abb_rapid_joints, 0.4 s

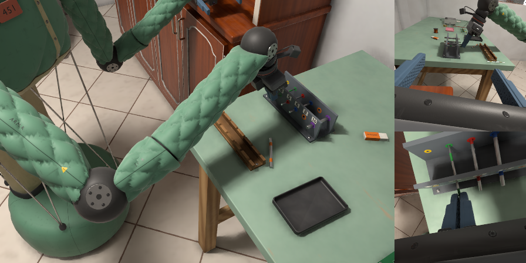R joints 58 11 -61 93 -129 89 16, 803 180 858, 24 29 -92, 77 -63 0, 3. L joints -3 14 42 129 93 -81 129, 552 456 951, 72 -69 -7, -69 -71 -12, 110. Torso joints 613. Camera 878 -601 1526, -25 63 -74, 93 37 0
T_ROB_R: MoveAbsJ [58.3,10.6,-60.6,93.0,-129.3,89.3,15.9], vmax, fine, tool0;
T_ROB_R: g_MoveTo 2.7;
T_ROB_L: MoveAbsJ [-2.9,14.3,41.9,128.9,93.1,-81.0,129.3], vmax, fine, tool0;
T_ROB_L: g_MoveTo 110.0;
Set_torso [612.6];

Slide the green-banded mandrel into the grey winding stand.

T_ROB_R: MoveAbsJ [58.8,9.7,-60.7,91.5,-129.3,88.9,15.6], vmax, fine, tool0;
T_ROB_R: g_MoveTo 0.5;
